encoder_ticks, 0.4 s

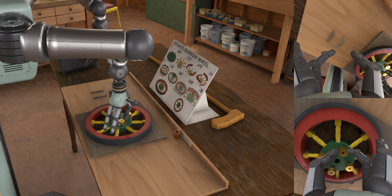R joints 89 23 -115 111 -67 -11 -34, 426 -95 840, 2 -2 -100, -87 -50 -1, 19, tips 0 -20 144, 23 87 141, 0 17 146, -23 84 143. L joints 110 48 -126 118 -65 2 -84, 453 257 925, 0 -1 -100, 50 -86 0, 40, tips 0 29 145, 23 -103 129, 0 -28 146, -23 -103 129. Torso joints 773. Base. Camera 85 -1168 1587, 34 80 -49, 92 -40 0
3057,2309,739,3306,1281,1920,1664,19,0,-20,144,23,87,141,0,17,146,-23,84,143,3295,2596,609,3392,1313,2070,1097,40,0,29,145,23,-103,129,0,-28,146,-23,-103,129,773,0,0,2048

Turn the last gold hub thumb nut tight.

3020,2317,788,3299,1244,1899,2084,4,0,-5,138,23,79,145,0,-8,135,-23,88,140,3294,2596,609,3388,1314,2070,1095,40,0,30,145,23,-103,129,0,-28,146,-23,-103,128,774,0,0,2048
